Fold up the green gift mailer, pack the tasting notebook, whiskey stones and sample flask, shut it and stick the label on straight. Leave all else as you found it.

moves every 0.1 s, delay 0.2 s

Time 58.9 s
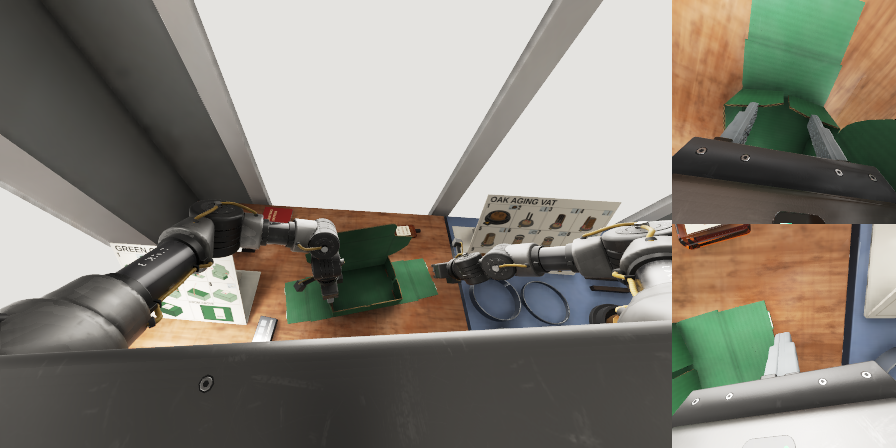C557 R595708333493593536598500518000e634590294 L494694310500600500480500598070e438602314

hold
hold
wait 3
R499501501
hold
hold
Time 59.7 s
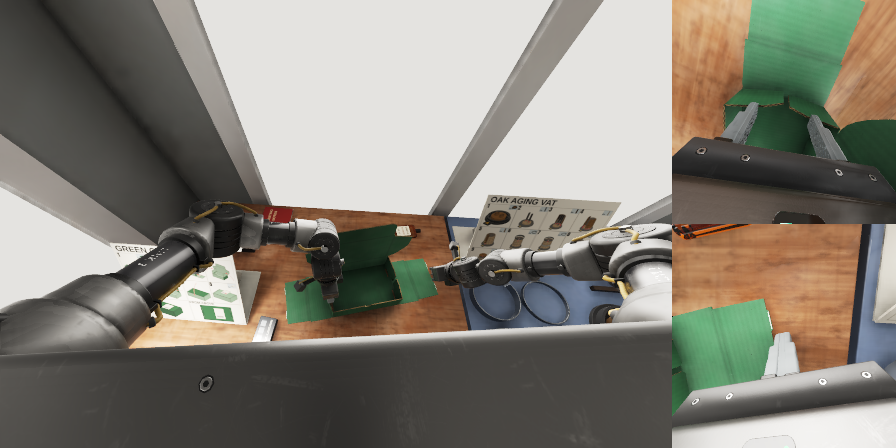C557 R594710333493593537598500519000e633592294 L494694310500600500480500598070e438602314

R499500500
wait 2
R495501501
R491500500
R490490499499500503500
R490480499498500507500
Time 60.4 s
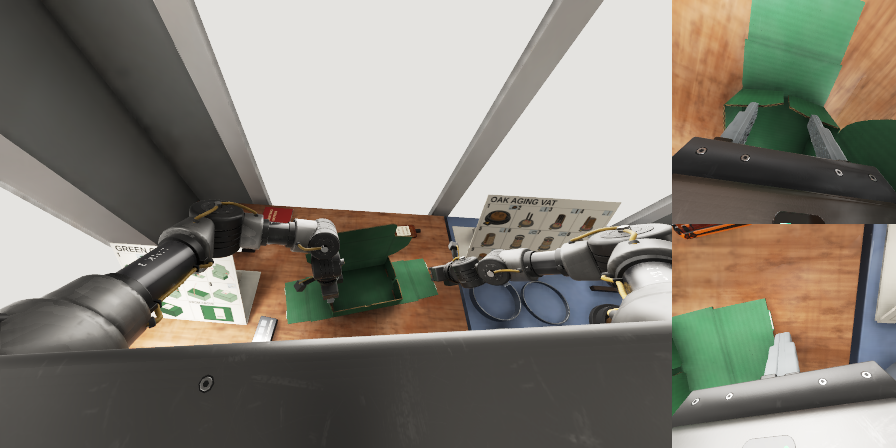C557 R592710333493593537598500519000e632592295 L494694310500600500480500598070e438602314

R488477499498499509500
R484476498499499509500
R479478497499500508500
R475478496498500507500
R472479495499500504500
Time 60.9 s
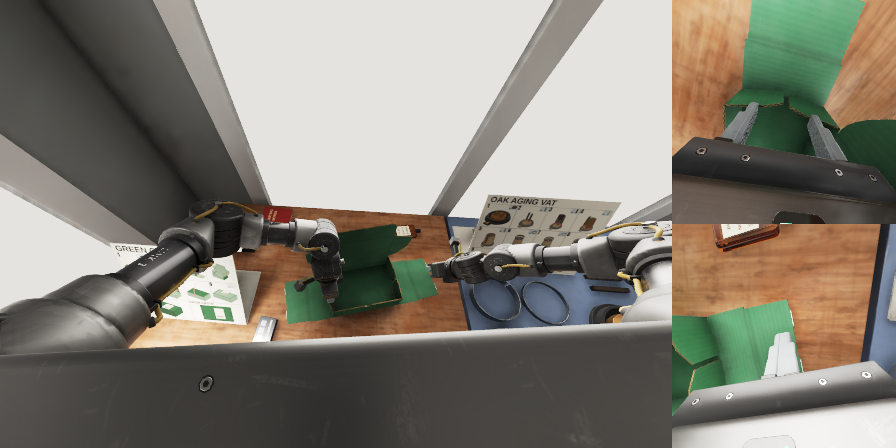C557 R585699332480592535597514519000e638585293 L494694310500600500480500598070e438602314

R469479495500500501540
R468483495500500498540e490498515
R469486496501500495540
R470491496501500493540
R472495495501500493540
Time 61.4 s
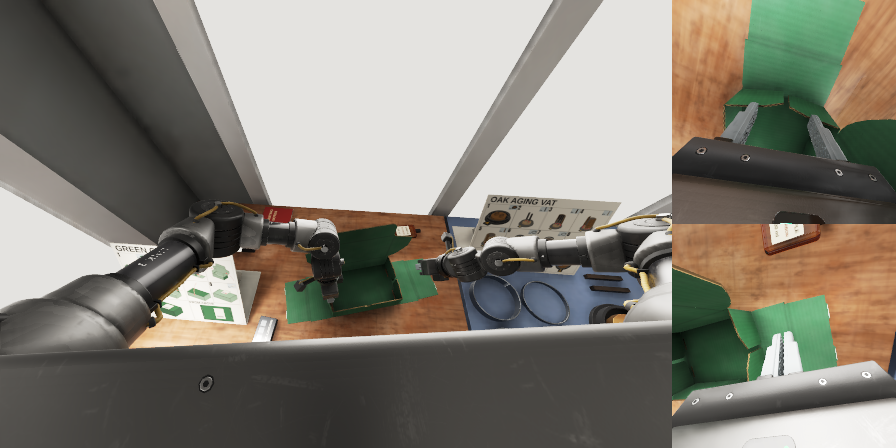C557 R569688329478591534597516519018e634584298 L494694310500600500480500598070e438602314

R475499496501500493527
R479503497501500493500
R481506497501500494500
R485507497501500496500
R491504499500500497500
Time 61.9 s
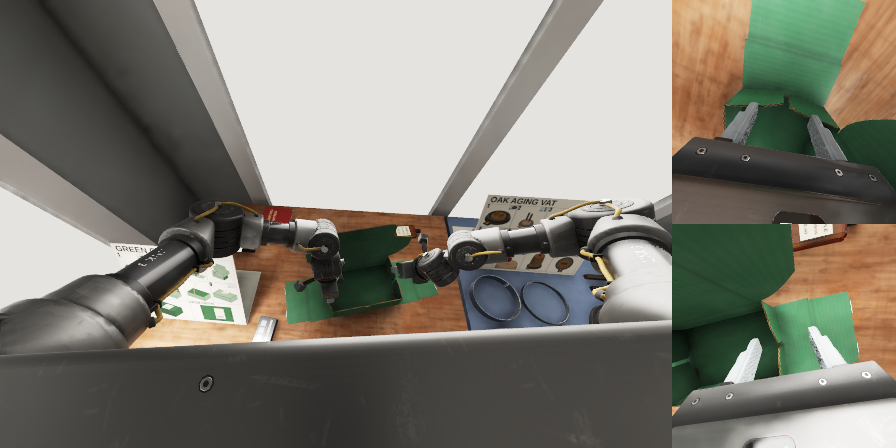C557 R556687326490592537598503519066e620590308 L494694310500600500480500598070e438602314

L498505500
R500500501500500500500
R500501500
hold
R503499501499500500460
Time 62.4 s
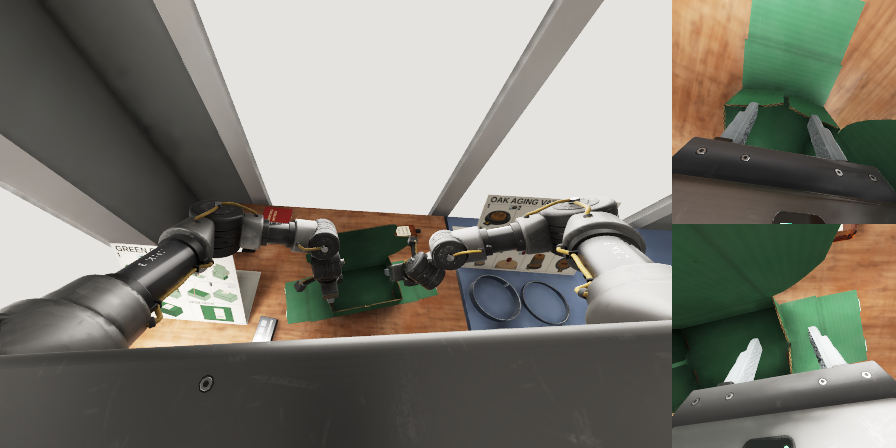C557 R553689325493593537598500519066e617592310 L494694310500600500480500598070e438602314

R520496504495500499460e512485500 L498506500
R539493507492500498460e523475496 L498507500
R549499507490500498460e527475491 L498508500
R550507505489500498465 L498509500
R550511505489500498500
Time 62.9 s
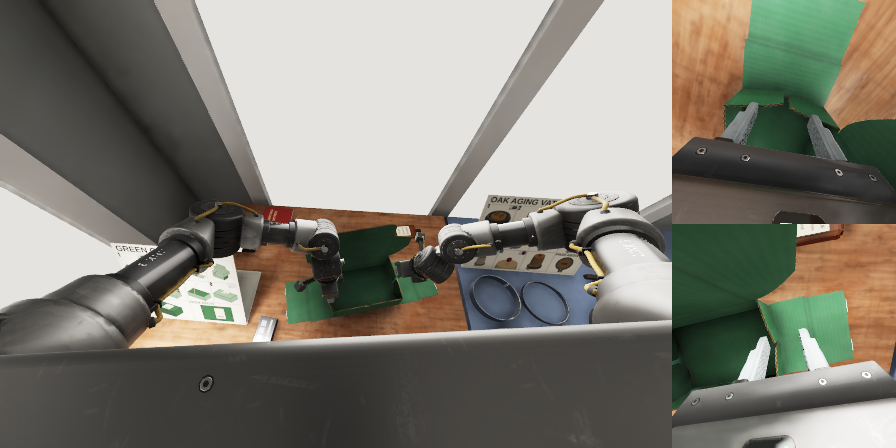C557 R564687327495595530598500519028e625584308 L494694310500600500480500598070e438602314

R547512505490500498500
R544519505490500498500
R539527504489500498500
R525535502490500498500
R512537501492500498500
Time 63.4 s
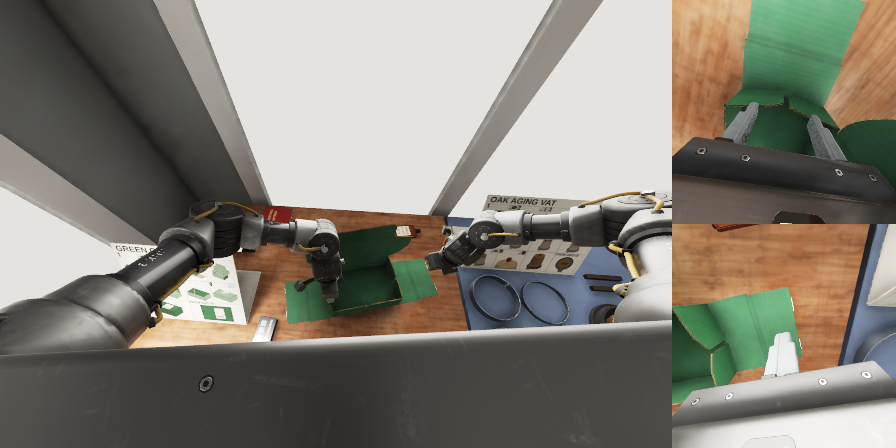C557 R588693330498599512598500519000e631581304 L494694310500600500480500598070e438602314

R505527500
R501514500499500499500
R500511500
R499514500499500500500
R497510501e492505504
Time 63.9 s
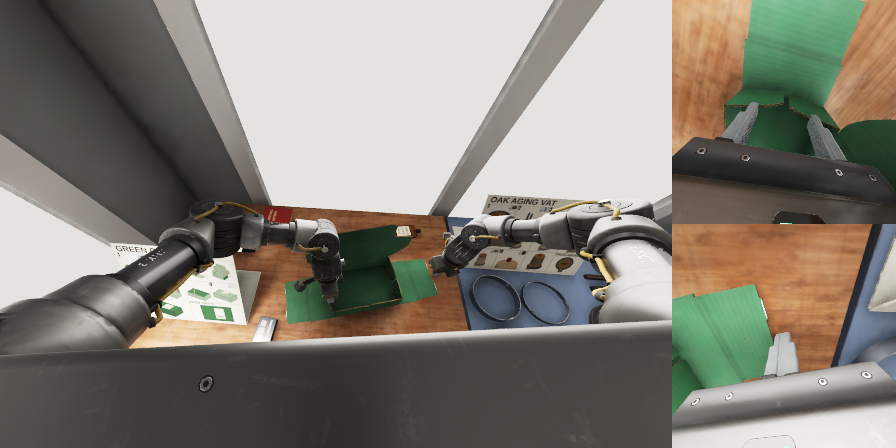C557 R595709330500600501598500519000e624590306 L494694310500600500480500598070e438602314

R494504501
R492501500
R490501499
R494501500
hold
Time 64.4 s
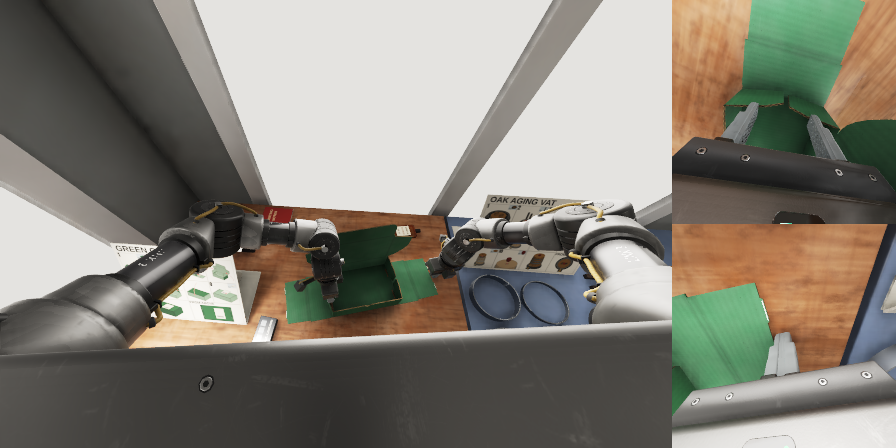C557 R594712330500600500598500519000e621591308 L494694310500600500480500598070e438602314

hold
R495501501
R494500500
R494498500500500501500
R493495500
R493490501
